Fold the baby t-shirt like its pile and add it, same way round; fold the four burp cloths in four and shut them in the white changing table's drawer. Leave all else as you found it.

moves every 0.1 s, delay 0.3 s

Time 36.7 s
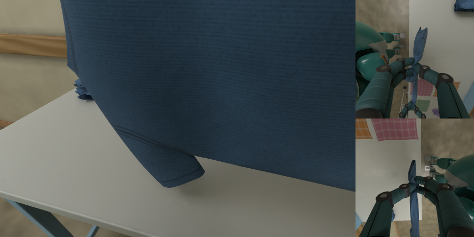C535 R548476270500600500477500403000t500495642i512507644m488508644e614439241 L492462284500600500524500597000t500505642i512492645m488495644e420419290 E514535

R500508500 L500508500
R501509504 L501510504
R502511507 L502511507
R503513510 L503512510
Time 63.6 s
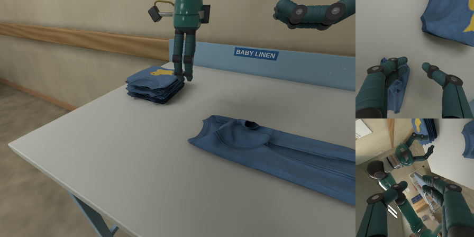C535 R536495317412533534516588455029t500476645i512523647m488523647e624464232 L505532348500600500524500597030t500524645i512477646m488477646e446463305 E514535

R535529487496489473500e498497503
R540525490495493473500e498497503
R543522492494495474500e498498503
R544518495494497475500e498498504
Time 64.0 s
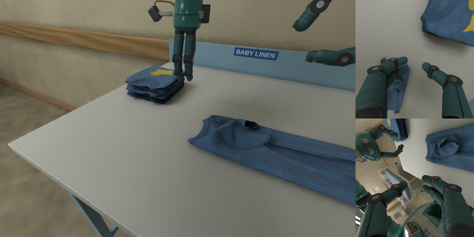C535 R546508308425565513557573462029t500476645i512523647m488523647e623463234 L505532348500600500524500597030t500524645i512477646m488477646e446463305 E514535

R544513496495499476500e498498503
R542509497495501478500e499498502
R540504497496502480500e499498502
R536503498496502482500e499499502
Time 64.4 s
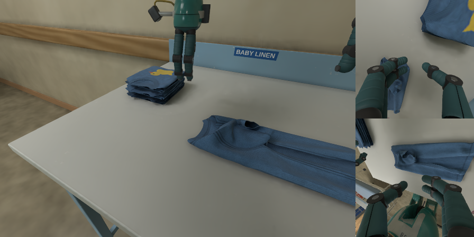C535 R566518305455589503582543461029t500476645i512523647m488523647e623463235 L505532348500600500524500597030t500524645i512477646m488477646e446463305 E514535

R532500499497503484500e499498502
R526499498497503487500e499499502
R522498498498502489500e499499501
R517498499499502492500e499499501
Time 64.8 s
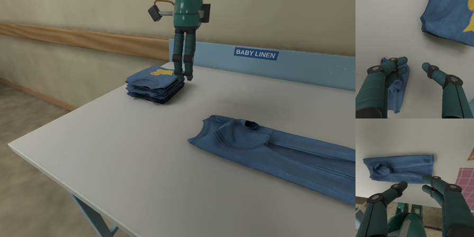C535 R584520304482598498589516456029t500476645i512523647m488523647e622462235 L505532348500600500524499597030t500524645i512477646m488477646e446463305 E514535

R511499499499502494500e499500501
R505500499
hold
hold
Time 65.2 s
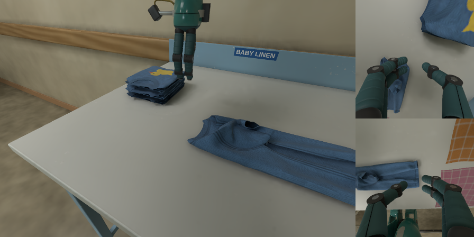C535 R593520304496600496588502453029t500476645i512523647m488523647e622461236 L505532349500600501524499597030t500524645i512477646m488477646e446462305 E514535

R500500500
hold
Ri500499500m500499500 L501500496500498500500t500499500
R500502500t500505499i500495499m500496499 L506499482500493500500t500495498i500504499m500504499
R500504500499500500500t500501500i500499500m500499500 L510498469500489500500t500499500i500501500m500501500
R500505500t500506499i500495499m500495499 L512497464500487500500t500494498i500504499m500505499
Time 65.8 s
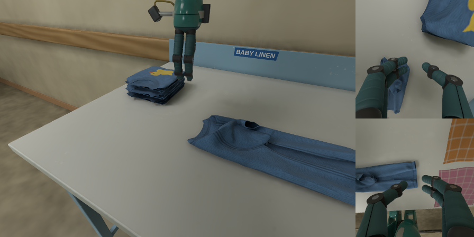C535 R594520303497600496588500452029t500476645i512523647m488523647e622462236 L505532348500600500524500597030t500524645i512477646m488477646e446463305 E514535

R499505500t500499500i500501500m500500501 L513498464500486500500t500501501i500499501m500500501
R499506500 L514499465499486500500t500496499i500504499m500504499
R499506500t500498501 L515499467499486500500t500502502i500499501m500499501
R500506500m500501500 L517499468500486500500t500502501
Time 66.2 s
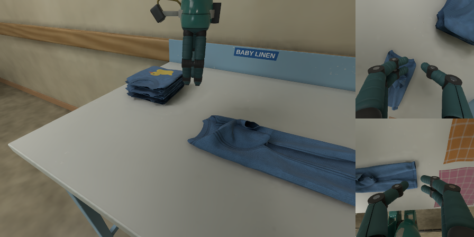C535 R594521303497600495588500452024t500479645i512520646m488520646e622462236 L509531337500600501510499600025t500521644i512479646m488479646e443460305 E514535

R500506500499500500500 L518499470500487500500
R500506500 L520500472499487500500m500499500
R499507500 L522500475499486500500
R500507500500500501500 L524500477500486500500
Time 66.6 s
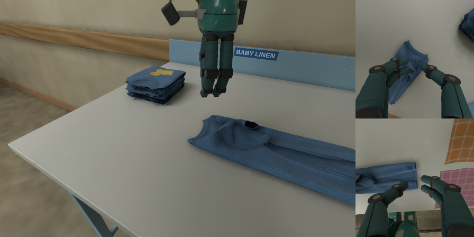C535 R593523303497600495588500452026t500478645i512521646m488521647e622463236 L516531323500600501489499599024t500521645i512480646m488480647e445458304 E514535

R500507499 L526500479500486500500
R500507500 L529501480501485499500
R500507500 L531501481502485497500
R500508500 L533502480502485497500
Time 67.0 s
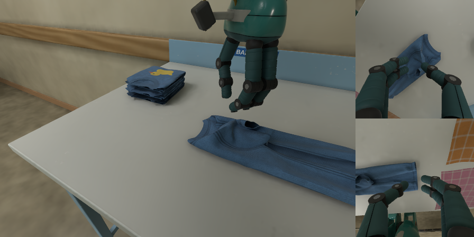C535 R593526303497600494588500452026t500478646i512521646m488521647e622465237 L525531311500600501469499595026t500522645i512479647m488479647e453458303 E514535

R500508500 L535504480502485497500
R500509500 L536505480503485497500
R500509500 L536505480503485497500
R500510499 L535506480502485497500
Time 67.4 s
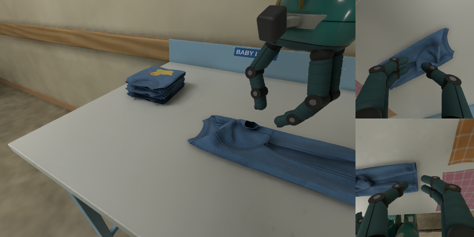C535 R593530303497600494588500452026t500478646i512521646m488521647e622466237 L539531303502600503448499585026t500522645i512479647m488479647e465458300 E514535

R500510499 L533507481502485497500
R499510500 L531508482503485497500
R500510500 L529508484503485497500
R500511500 L525509486502485497500
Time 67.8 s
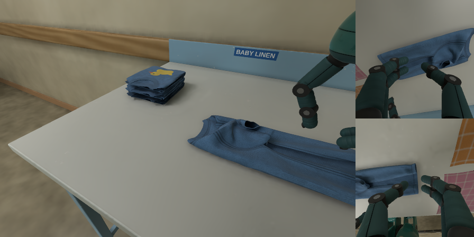C535 R593534303497600494588500452026t500478646i512521646m488521647e621468237 L555534294505600507430498571026t500522645i512479647m488479647e479460294 E514535

R500511500 L522509488502487497500
R500511500 L519509491502493498500
R499512499 L516510492
R499513499 L514512493500500500500
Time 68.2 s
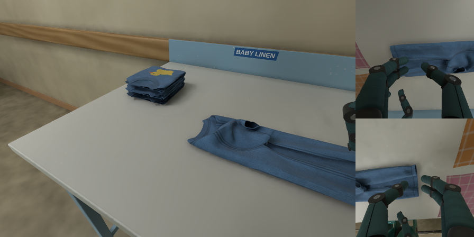C535 R593538303496600494588500452026t500478646i512521646m488521647e621470237 L567537287507599512415499553026t500522645i512479647m488479647e491463285 E514535

R499513500 L514514494
R499513501 L513516495
R499514501 L511517496
R499515500 L509518497
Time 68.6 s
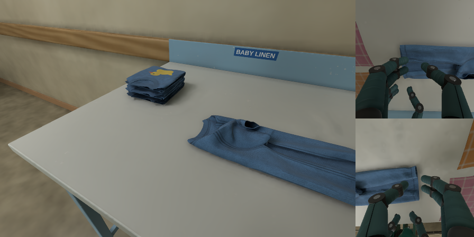C535 R593544303496600494588500452026t500478646i512521646m488521647e621473237 L575542283507599514412500548026t500522645i512479647m488479647e498467278 E514535

R499513500 L506516498
R499508500 L503509499
R500502500
hold
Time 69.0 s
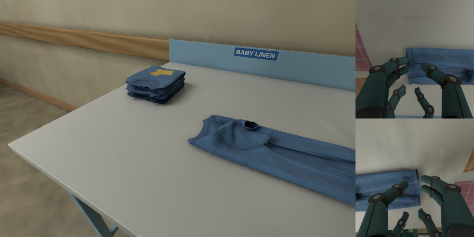C535 R592550303496600494588500452026t500478646i512521646m488521647e620476238 L580549282507599514412500548026t500522645i512479647m488479647e503473271 E514535

L500500500
R500501500 L500501500
R500504500500500501500 L501504500
R500506500501500502500 L501506500501500501500
R501507500501500502500 L502507500501500502500
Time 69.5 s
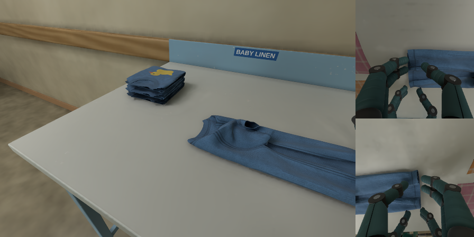C535 R592552303496600494588500452026t500478646i512521646m488521647e620477238 L580552281507599514412500548026t500522645i512479647m488479647e504475269 E514535

R501507500501500502500 L502507499
R500507500501500502500 L501507499501500501500
R500507500502500502500 L501506500501500501500
R500507500502500503500 L501505500
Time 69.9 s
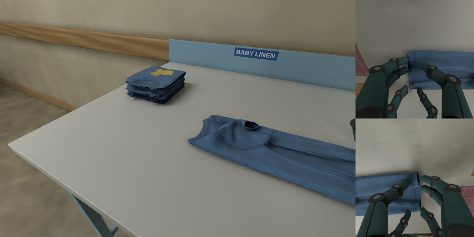C535 R592554303494600495588503452026t500478646i512521646m488521647e620478237 L581554281506599515412498548026t500522645i512479647m488479647e506476266 E514535

R500506499 L501503500500500501500
hold
R500502500
Rt500499500
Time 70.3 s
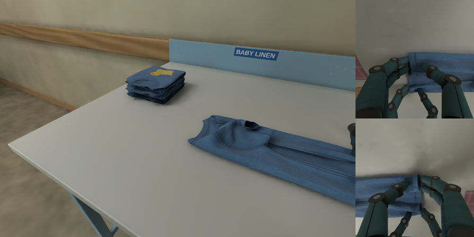C535 R592557303490599497588507452026t500478646i512521646m488521647e620480236 L581557281504599516412496548026t500522645i512479647m488479647e507479263 E514535

hold
Ri500500501 L501501500
L501502500500500498500
L500503500499500497500
L500503501498500497500
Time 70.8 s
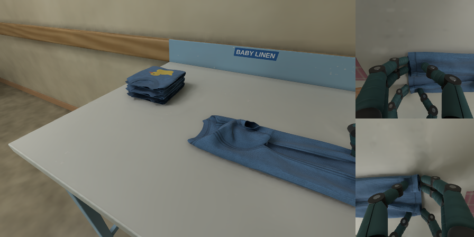C535 R593557303490599497588507452026t500478645i512521646m488521647e621480236 L581557281504599516412496548026t500522645i512479647m488479647e508479261 E514535

L500502501498500497500
hold
hold
R499502500t500501501i500499501m500498500 L500502500t500499500i500502500m500501500
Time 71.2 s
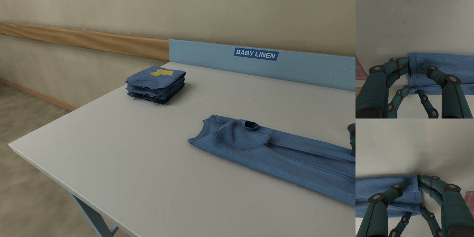C535 R593557303491600497588507452026t500478645i512521647m488521647e621480236 L582558281508599514412500548026t500522645i512479647m488479647e506479264 E514535

R498502501t500503499i500498499m500497499 L500502501t500497499i500503499m500503499
R497502501t500510497i500492498m500492498 L499502501t500489496i500509497m500509497
Rt500517493i500486495m500486495 L499502501t500482493i500514495m500514495
R498501501t500519492i500485495m500485495 L499501501t500482493i500514495m500514495
Rt500514494i500487496m500488496 L499500501t500487495i500511496m500511496
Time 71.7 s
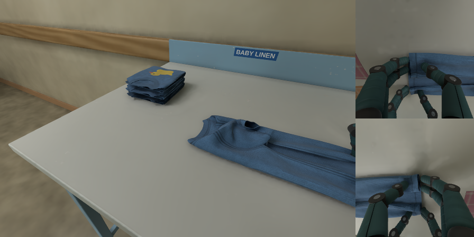C535 R592557304491600497588507452024t500479646i512520647m488520647e621480236 L581558282508599514412501548023t500521645i512480647m488480646e505479266 E514535

R499500501t500510496m500491497 L498499501t500490496i500509497m500509497
R499500501t500509497i500492498m500491497 L498500501i500509497
R498500501t500510496i500491497m500491497 L498500501t500490496i500510497m500509497
R498500501m500490496 L499501501
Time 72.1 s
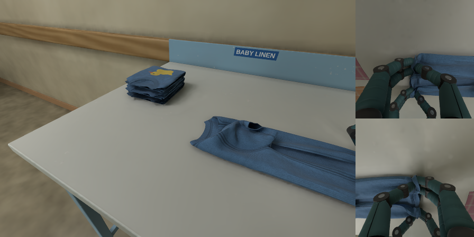C535 R591558304490599497588507452000t500494640i512508643m488509643e620481236 L581558282509599513412501548000t500507640i512490643m488491643e505479267 E514535

Rt500511495i500490496m500489496 L499500501t500489495i500511496m500510497
Lt500488495
Ri500489496 Lm500510496
Rt500512494m500488495 L500501500t500487494i500512495
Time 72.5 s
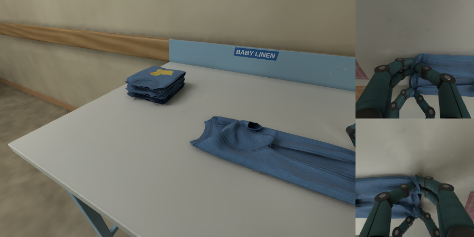C535 R591558304490599497588507452000t500494641i512507644m488508644e620481237 L580558282509599514412501548000t500507641i512491644m488492643e504479269 E514535

R500501500i500489495 Lm500511496
Rt500513494i500489495
hold
Lt500487493i500513495
R500500500i500488495m500487495 L500500500t500486493m500511495
R499494501500500499500 L499494500
R498488501499500498500t500513493 L498488501
R496485502498500497500t500514493i500487494m500487494 L496485502i500513494m500512495
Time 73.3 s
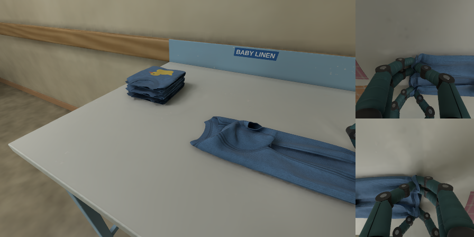C535 R591558304490599497588507452000t500494642i512507645m488508645e620481237 L580558282509599514412501548000t500507642i512491645m488493644e504479269 E514535

R495485502498500497500 L495484502501500501500
R494484503498500497500 L495484503
R494484504498500497500 L494484502500500501500t500486493
R492483504 L492483504
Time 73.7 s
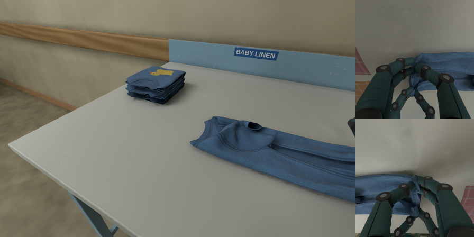C535 R589553305493600495588504452000t500494642i512507645m488507645e619479238 L579553283509599514412501548000t500507643i512492645m488493644e502475272 E514535

R491482504 L491481505
R489480506 L489480505
R487480507 L487480506t500485492i500514494
R485480508 L485481508
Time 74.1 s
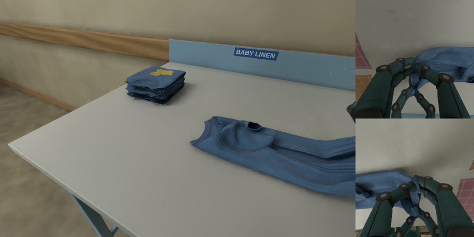C535 R586545306497600494588500452000t500494642i512507645m488507645e618475241 L576545284508599515412500548000t500507643i512492645m488494645e500470276 E514535

R484481508 L484481509
R484483508 L484483508
R485486508 L484486508
R484488509 L484488508
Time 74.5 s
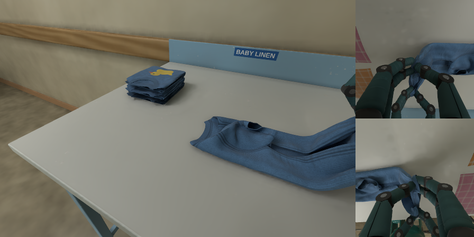C535 R580536309496600494588500452000t500494642i512507645m488507645e615472245 L570536287508599515412500548000t500507643i512492645m488494645e494463283 E514535

R484489509 L484490508
R483491509 L483491508
R483492509 L483492509
R482493509 L483493509
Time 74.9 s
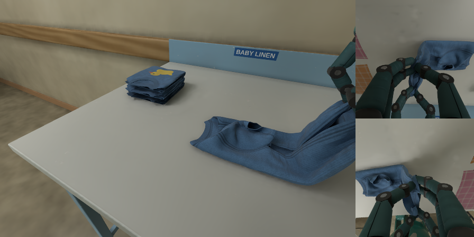C535 R573530313496600493588500452000t500494642i512507645m488507645e611470250 L563530291508599514412500548000t500507643i512492645m488494645e487458289 E514535

R482494509 L482494509
R482495510501500499500 L481495509
R482496509 L482496509
R489499505 L489499506
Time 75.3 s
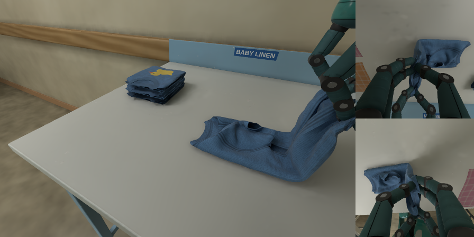C535 R566527316496600493588500452000t500494642i512507645m488507645e606468255 L555527295508599514412500548000t500507643i512492645m488494645e479455293 E514535

R497500502 L496500502
hold
hold
hold
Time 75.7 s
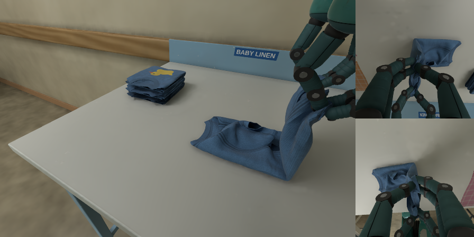C535 R560526319497600494588499452000t500494642i512507645m488507645e601468259 L549526298508599514412500548000t500507643i512492645m488494645e473453297 E514535

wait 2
R499500501 L499501501
R491502505 L491502505
R481504509 L481504509
R477506511 L477506511
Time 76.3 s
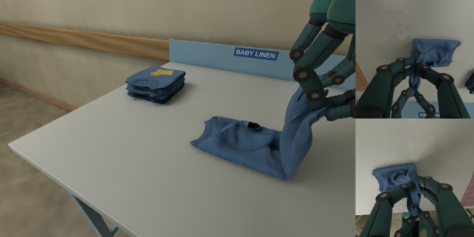C535 R560526319497600494588500452000t500494642i512507645m488507645e601468259 L549526298507599514412500548000t500507643i512492645m488494645e472453297 E514535

R478507511 L478508511
R480508511 L480508510
R482509510 L482509510
R482510509 L482510509
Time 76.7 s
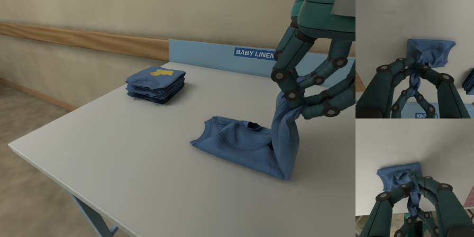C535 R553527323497600494588500452000t500494642i512507645m488507645e595469263 L543527301507599514412500548000t500507643i512492645m488494645e466454299 E514535

R483511509 L483511509
R484512509 L484512508
R485513508 L485513507e487502503
R486514507 L486514507
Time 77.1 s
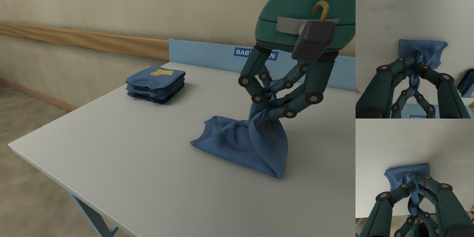C535 R545531327497600493588500452000t500494642i512507645m488507645e587471267 L534531305508599514412500548000t500507643i512492645m488494645e458455302 E514535

R487515507 L487515507
R487517507 L487517507
R488519506 L487519506
R489520505501500500500 L488520505
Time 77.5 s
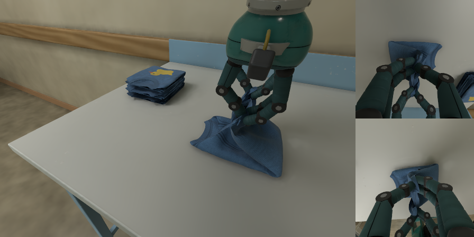C535 R538537330497600493588500452000t500494642i512507645m488507645e579474270 L528537308507599514412500548000t500507643i512492645m488494645e452457303 E514535

R491519505 L491518505
R494512504 L495512503
L498504501
hold
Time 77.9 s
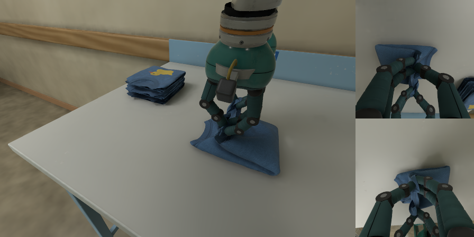C535 R533545333497600493588500452000t500494642i512507645m488507645e571478272 L522545311507599514412500548000t500507643i512492645m488494645e448461304 E514535

hold
L500501500
R498503500 L499504500
R497507501 L497507501
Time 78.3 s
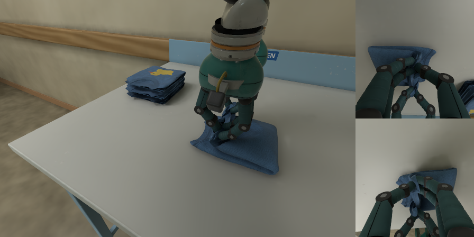C535 R531548334497600494588500452000t500494642i512507645m488507645e569479272 L521548312507599514412500548000t500507643i512492645m488494645e447463304 E514535

R496509502 L496508501
R496508502 L496508502
R497508501 L497508501
R497508501 L497508501
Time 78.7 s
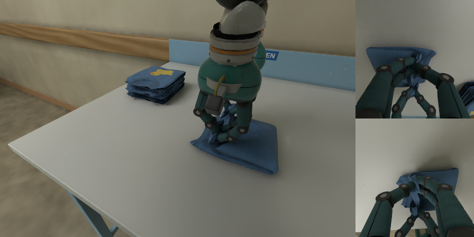C535 R531549334497600494588500452000t500494642i512507645m488507645e568480272 L520550312507599514412500548000t500507643i512492645m488494645e447464305 E514535

R496506502t500509496i500492496m500492496 L496506501t500491496i500509496m500507497
R496503502t500498500i500501499m500501499 L496503502t500501500i500500499m500498500
R497501502t500489503i500509501m500509501 L496502502t500510502i500492501m500490502
R497501502m500507501 L496502502t500509502i500493501m500491502
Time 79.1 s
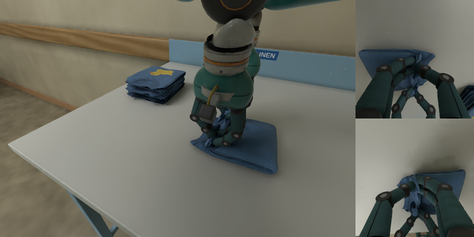C535 R529553335497600494588500452000t500494642i512507645m488507645e564482273 L519553313507599514412500548000t500507643i512492645m488494645e446466305 E514535

R496502502t500487503i500511502m500512502 L497502502t500513502i500489501m500487501
R496502502t500494501i500505501m500506501 L497501502t500506501i500495500m500494500
R496502502t500494500i500506500m500507500 L496501502t500506500i500494500m500494500
R496501503i500504500 L496502502t500503500
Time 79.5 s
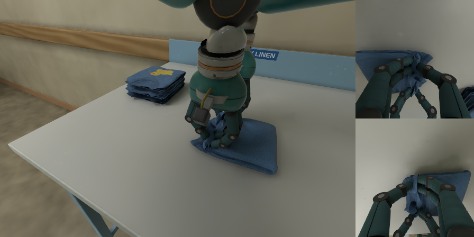C535 R528554335497600494588500452010t500486645i512513646m488513646e562482273 L517554314507599514412500548010t500514644i512487646m488487646e444467305 E514535

R493501504m500504500 L493502504
R489501506m500503500 L489502507
R487501507 L488501507
R489500507 L489501505
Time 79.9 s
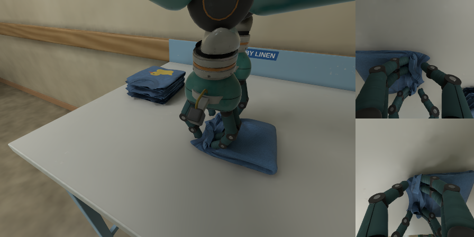C535 R526555336497600494588500452026t500478646i512520646m488521646e558482273 L515555314507599514412500548026t500522645i512479646m488479646e443467305 E514535

R493500505 L493501503
R496500503 L496500503
R498499501m500499500 L499498501
R500497500 L500496500
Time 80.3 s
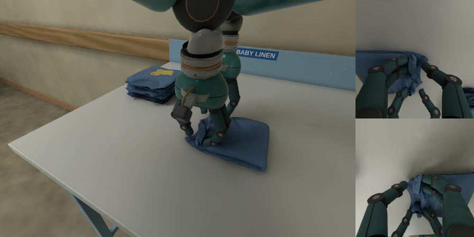C535 R521555339497600493588500452029t500477645i512522646m488524646e546482273 L511555317507599514412500548028t500523645i512478646m488478646e439467305 E514535

R502493499 L501493499
R503490498m500499500 L503490499
R505488497 L505488498e503490500
R506488496 L506487497e504489500
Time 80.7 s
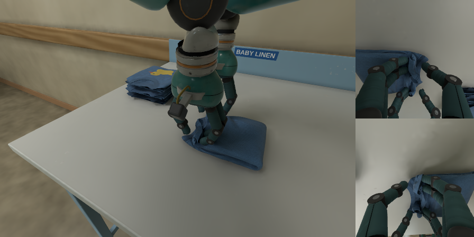C535 R520555340497600494588500452028t500477645i512522646m488523646e543481273 L510555318507599514412500548028t500523645i512478646m488478646e438467305 E514535

R504492497 L504492498
L501497499
hold
hold
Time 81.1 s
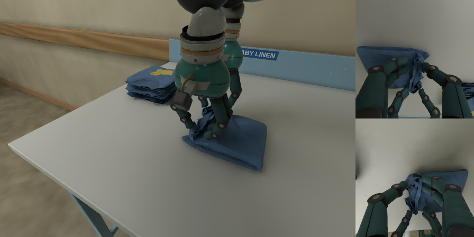C535 R522549339497600494588500452028t500477645i512522647m488522646e553479274 L511550317507599514412500548028t500523645i512478646m488478646e439463305 E514535

hold
hold
hold
hold
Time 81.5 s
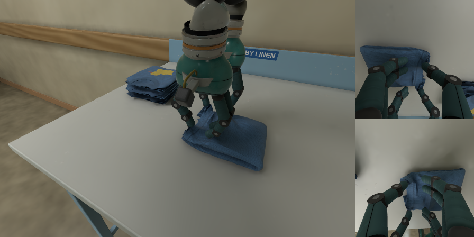C535 R522549338497600494588500452028t500477645i512522647m488522646e554479274 L512549316507599514412500548028t500523645i512478646m488478646e439462305 E514535

hold
R501500500 L501501500
R502500499 L502501499 B500502500
R504501498 L503500498 B501504500
R504501498 L504500497 B502505500
R505500497 L506500497 B502506500
R508500496 L507500496 B502508500
R509500495 L508499495 B503509500
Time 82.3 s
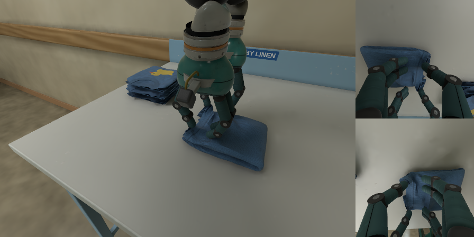C535 R523549338497600494588500452028t500477645i512522647m488522646e555479274 L512549316507599514412499548028t500523645i512478646m488478646e439463305 E514535

R509500494 L509500495 B503510500
R510501494 L510500494 B503511500
R511501493 L511500493 B503512501
R512500493 L512500493 B504513501
